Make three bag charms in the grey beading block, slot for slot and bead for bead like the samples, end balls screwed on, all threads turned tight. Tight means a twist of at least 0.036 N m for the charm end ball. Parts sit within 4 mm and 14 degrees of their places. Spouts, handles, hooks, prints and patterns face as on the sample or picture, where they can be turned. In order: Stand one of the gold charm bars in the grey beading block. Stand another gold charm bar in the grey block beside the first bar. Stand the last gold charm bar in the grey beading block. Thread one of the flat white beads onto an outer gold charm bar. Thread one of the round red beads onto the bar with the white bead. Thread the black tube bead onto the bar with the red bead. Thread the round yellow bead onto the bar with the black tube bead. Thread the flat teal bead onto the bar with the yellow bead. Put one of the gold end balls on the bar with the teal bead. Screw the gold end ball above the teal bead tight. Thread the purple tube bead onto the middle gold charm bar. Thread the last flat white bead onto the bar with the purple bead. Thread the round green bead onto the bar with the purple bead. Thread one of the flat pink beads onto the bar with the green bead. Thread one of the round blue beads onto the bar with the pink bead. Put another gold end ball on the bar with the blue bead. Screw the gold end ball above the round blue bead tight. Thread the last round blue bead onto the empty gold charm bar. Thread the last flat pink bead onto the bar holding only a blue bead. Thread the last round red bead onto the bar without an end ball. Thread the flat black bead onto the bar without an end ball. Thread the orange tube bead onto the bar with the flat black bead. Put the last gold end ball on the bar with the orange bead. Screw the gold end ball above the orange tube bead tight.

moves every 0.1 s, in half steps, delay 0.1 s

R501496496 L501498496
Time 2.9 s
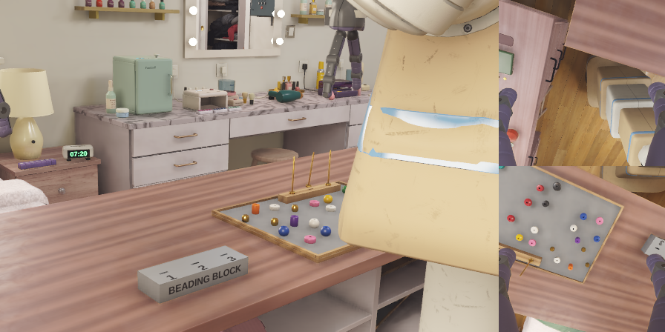C515 R543528514500600500452500412126t500426646i500574647e596439511 L429528385500600500548500588126t500575646i500426647e462447341

R501492496e493490496 L503492497
R501482498e492472491 L503482497e492496504
R503472499e491462489 L503474499e489496502
R501474496e491466490 L501476498e488500504
R501488496e492482493 Le490508503
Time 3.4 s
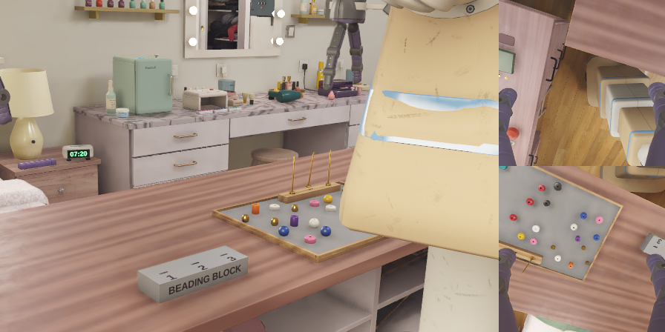C515 R543524514500600500452500412126t500426646i500574647e595432509 L429524385500600500548500588126t500575646i500426647e460446341

hold
hold
hold
hold
B499500503
B495502514
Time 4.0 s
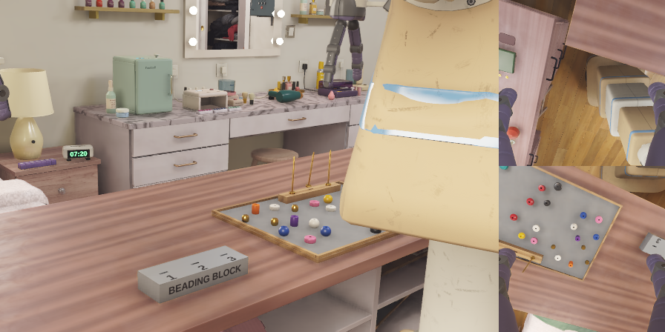C515 R543524514500600500452500412126t500426646i500574647e595431508 L429524385500600500548500588126t500575646i500426647e460447341

B489505531
L503498491 B485508543
B484508545
B488506533
B494502516
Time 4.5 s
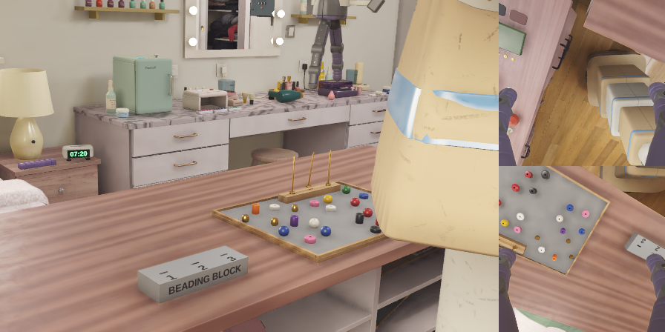C515 R532523504500600500464500407126t500426646i500574647e584431506 L435524362500600500537500593126t500575646i500426647e472447321

hold
hold
hold
hold
hold
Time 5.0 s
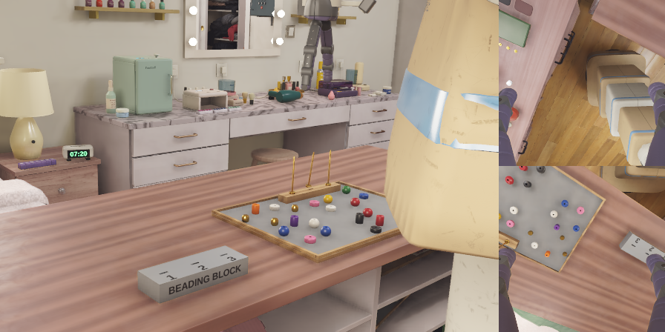C515 R530524505500600500465500406126t500426646i500574647e583431506 L436524361500600500535500594126t500575646i500426647e473447321

hold
hold
hold
E494498
E481492
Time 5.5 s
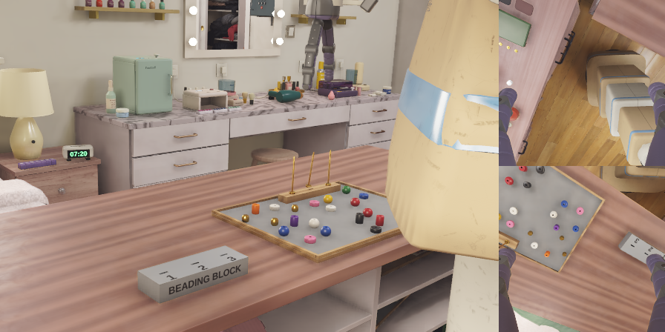C515 R531524504500600500465500406126t500426646i500574647e583431506 L436524360500600500535500594126t500575646i500426647e473447321

E470487
E472487
hold
hold
hold
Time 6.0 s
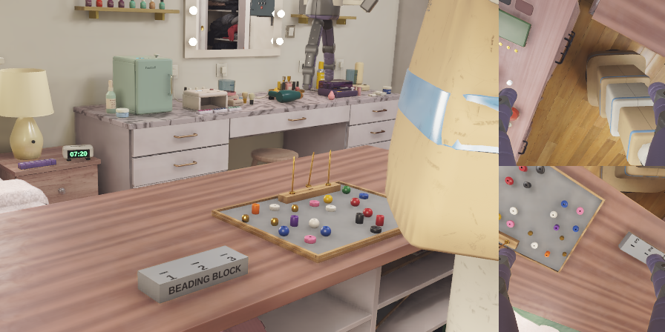C515 R531524504500600500465500406126t500426646i500574647e583431506 L436524360500600500535500594126t500575646i500426647e473447321

hold
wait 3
R503496499
R504494501499498502500
R505492508499498504500
R509490516500496506500
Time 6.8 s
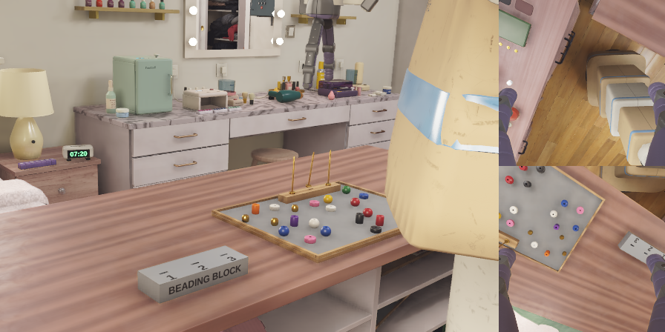C515 R531524505499600499466499406126t500426646i500574647e584431506 L436524360500600500535500594126t500575646i500426647e473447321

R511488523499494508500
R514488526498490512500
R517488530497488514500e543514509
R519490530497486514500e546516508
R521494531496482518500e551526512
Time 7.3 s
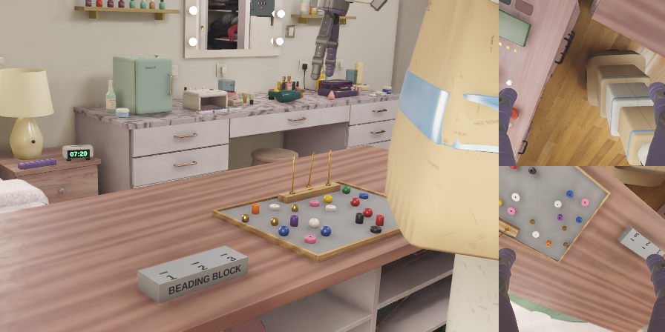C515 R534521512489599497474494404126t500426646i500574647e594435508 L436524360500600500535500594126t500575646i500426647e473447321

R520498528495478519500e554538515
R518504526494474521500
R516510521494470523500
R510518512495464526500e546564521
R501524503496458528500e536574524
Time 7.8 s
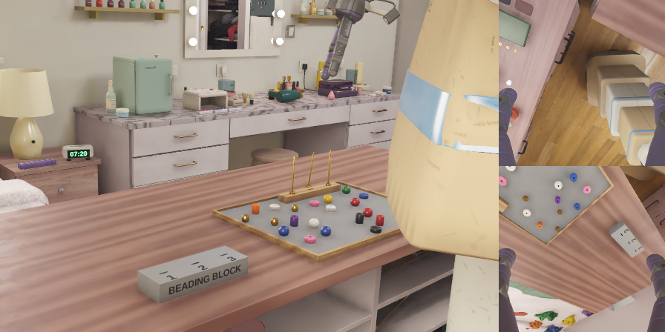C515 R538524520470594484503485401126t500426646i500574647e612450513 L436524360500600500535500594126t500575646i500426647e473447321

R490528492499452532500e525580524
R478532479500446534500e512584526
R467534469504440536500e492586527
R456532458508436537500e475586527
R444526448511430540500e459578526
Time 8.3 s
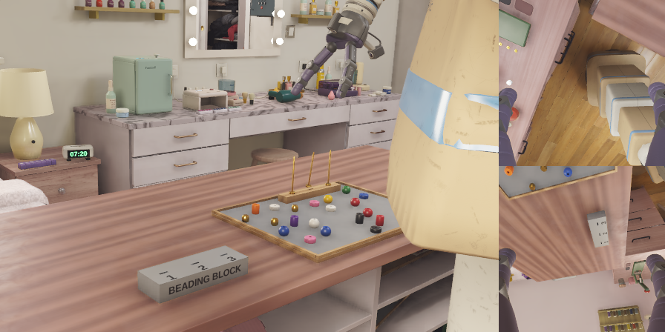C515 R531532515456583467550492414126t500426646i500574647e615467519 L436524360500600500535500594126t500575646i500426647e473447321

R436518441515426541500e446566527
R434512436519424543500e434558523
R432504431524420545500e420550520
R432496431530416545500e410528514
R438490435536416543500e407496509
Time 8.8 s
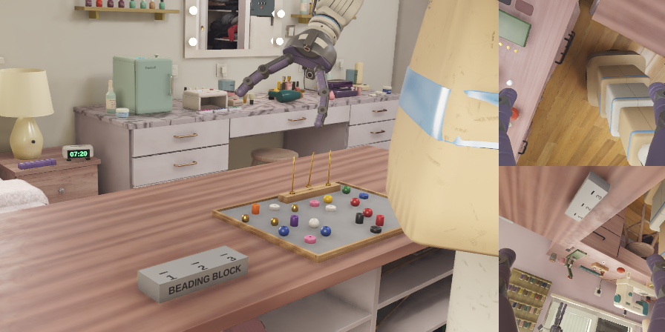C515 R511536497458573446591536478126t500426646i500574647e596485525 L436524360500600500535500594126t500575646i500426647e473447321

R448486437538414541500e405480504
R467488433538408535500e400468496
R485492435538404524500e391452488
R494498468541416515500e400438477
R494506521547442504500e422432474
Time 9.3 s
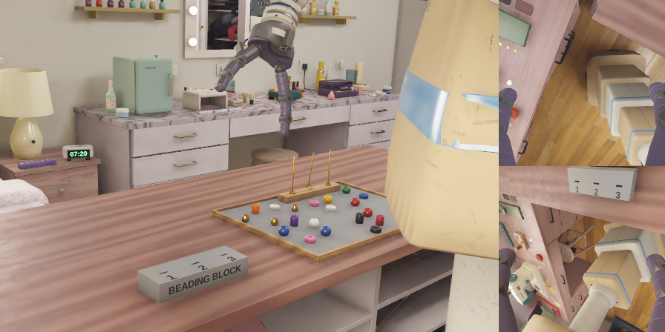C515 R504535482483584448560551562126t500426646i500574647e570475524 L436524360500600500535500594126t500575646i500426647e473447321

R497508563552466498500e439430469
R497500590553480496500e452430468
R496492616555496494500e466438471
R500486634555514494500e477450475
R508476643555522496500e485452476
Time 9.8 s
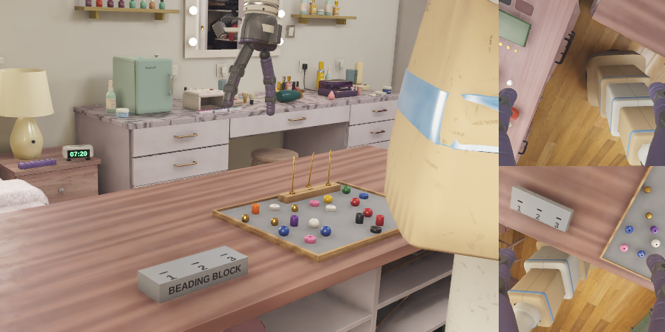C515 R502535510493599490552512585126t500426646i500574647e560458517 L436524360500600500535500594126t500575646i500426647e473447321

R514466633550524497500e491458478
R520456622546524497500e492466480
R523452606541520498500e493472483
R524454587534518500500e495476485
R522460568528514499500e494482487
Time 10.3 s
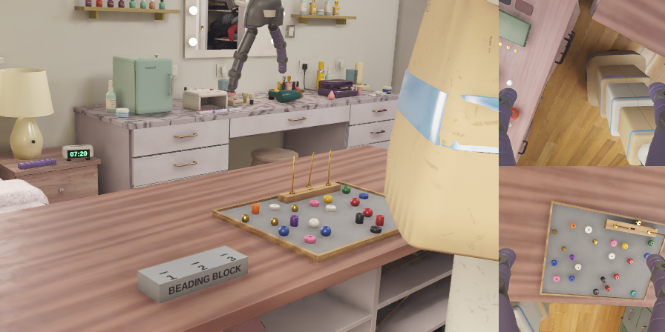C515 R507524542498596529567480572126t500426646i500574647e561448513 L436524360500600500535500594126t500575646i500426647e473447321

R519470547522510499500e493488491
R513478530515508499500
R506488513
hold
hold
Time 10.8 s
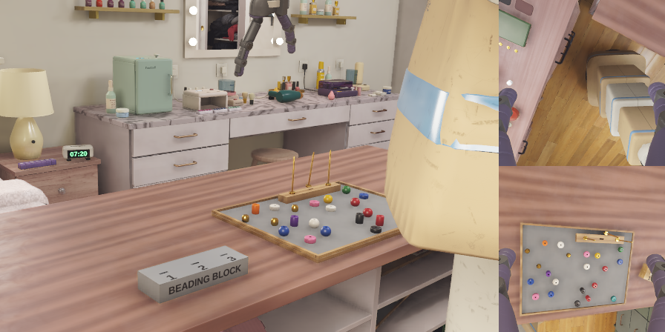C515 R510520550500592539570472565126t500426646i500574647e561446511 L436524360500600500535500594126t500575646i500426647e473447321

hold
hold
R504496495
R505494493
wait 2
R506504500t500502500i500498500
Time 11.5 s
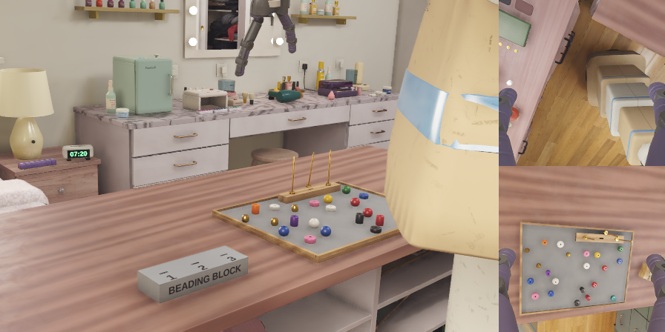C515 R510520549500592539570472565126t500426646i500574647e561446512 L436524360500600500535500594126t500575646i500426647e473447321

R511512504t500512500i500488500
R517528511499502502500
R521542518497506503500t500511500i500489500
R530560528491514507500t500507499i500490499
R536570534485522512500t500506500i500489500
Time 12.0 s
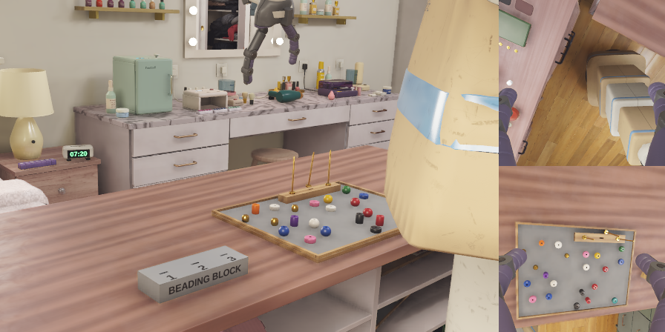C515 R513528553500593537573475564105t500439646i500561647e565452516 L436524360500600500535500594126t500575646i500426647e473447321

R538578535482526515500t500505500i500489500
R540586538480528514500t500506500i500488500e520566528
R538584535481528512500t500507500i500489500e513570524
R535578532481526510500t500508500i500488500e498566516
R527570525485522507500t500508500i500488500e495556509
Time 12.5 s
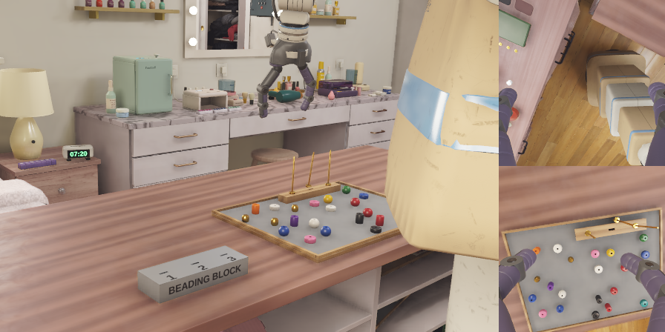C515 R522548562497597522587492548081t500447646i500545647e570465522 L436524360500600500535500594126t500575646i500426647e473447321

R521560518489518507500t500508500i500488500e486550503
R516548510494510504500t500508500i500488500e489544502
R511538504497504501500t500508500i500488500e489530502
R508526501t500511500i500488500
R503514499t500512500i500488500
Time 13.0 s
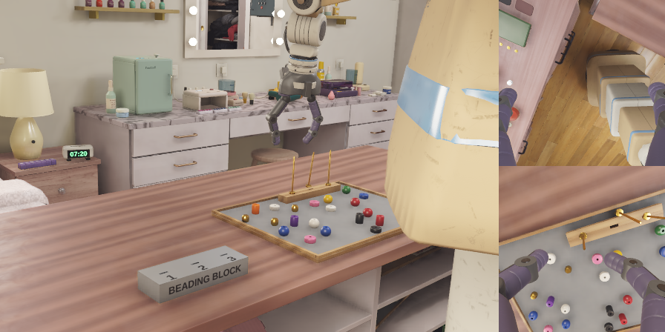C515 R527565567495599513593500536052t500460646i500528647e569477524 L436524360500600500535500594126t500575646i500426647e473446321

Rt500512500i500494500
Rt500512500i500495500
Rt500512500
Rt500507497i500486495
Rt500504500i500499500
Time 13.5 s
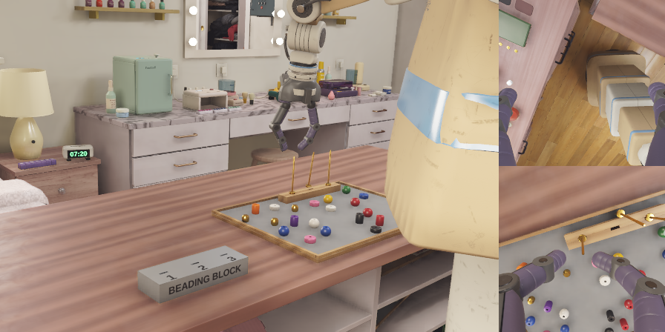C515 R527567568495599513593500536023t500478646i500518647e569478524 L436524360500600500535500594126t500575646i500426647e473447321

Rt500509497i500488495
Rt500517494i500479490
Rt500500501i500505502
hold
Ri500513505
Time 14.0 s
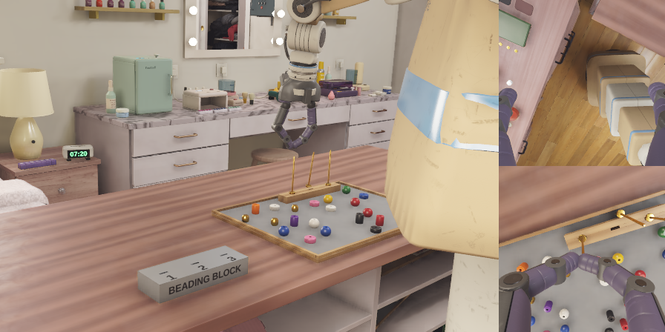C515 R527567568495599513593500536000t500490643i500503642e569478524 L436524360500600500535500594126t500575646i500426647e473447321

hold
hold
R502502494
R504510495
R503522497
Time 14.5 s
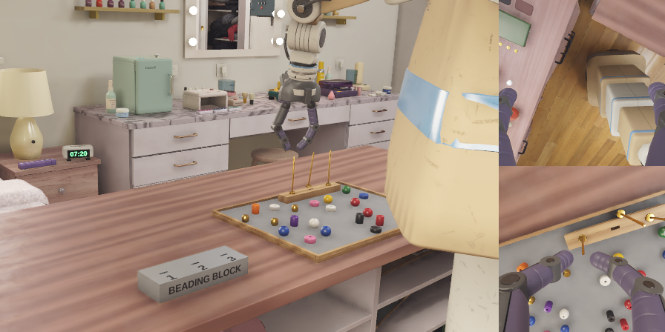C515 R527567568495599513593500536016t500483646i500516647e569479524 L436524360500600500535500594126t500575646i500426647e473447321

R503534497
R504540495
R504538495
R504532495
R504524495
